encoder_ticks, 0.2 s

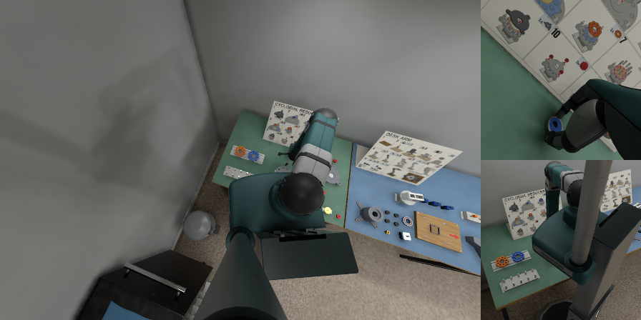R joints 32 98 87 -42 -7, 450 -230 17, -4 -7 -100, 90 -44 0, 15, tips 15 25 124, 15 67 126, 6 44 68. Torso joints 981. Base. Camera -4 169 1107, 36 -2 -93, -7 -100 0
2411,3158,3040,1571,1963,15,15,25,124,15,67,126,6,44,68,981,0,0,2048

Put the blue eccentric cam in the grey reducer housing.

2411,3143,3059,1567,1963,0,15,34,123,16,58,124,6,44,66,981,0,0,2048
